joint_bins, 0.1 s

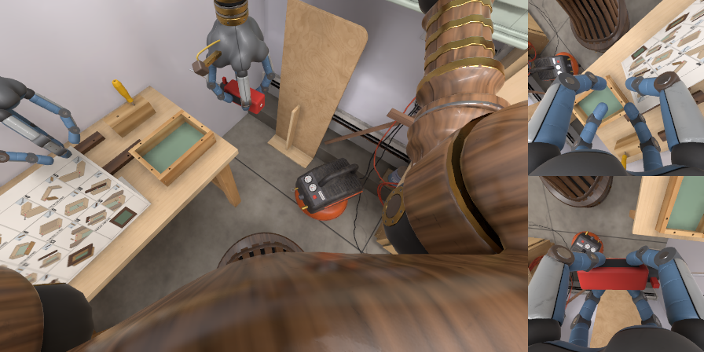R joints 37 98 -75 123 105 -98 91, 517 -71 353, -1 -1 -100, 100 -5 -1, 56, tips 0 -38 177, 37 -1 178, 0 39 177, -38 1 177. L joints 80 96 -80 116 119 -100 -9, 481 397 334, -26 -22 -94, -66 75 1, 50, tips 0 35 179, 35 0 179, 0 -34 178, -34 0 178. Torso joints 322. Base. Camera 96 -15 744, 40 -11 -91, -26 -97 0

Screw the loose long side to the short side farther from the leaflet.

128 128 128 128 128 128 128 54 128 128 128 128 128 128 128 128 128 128 128 128 128 128 128 128 128 128 128 65 128 128 128 128 128 128 128 128 128 128 128 128 128 128 126 123
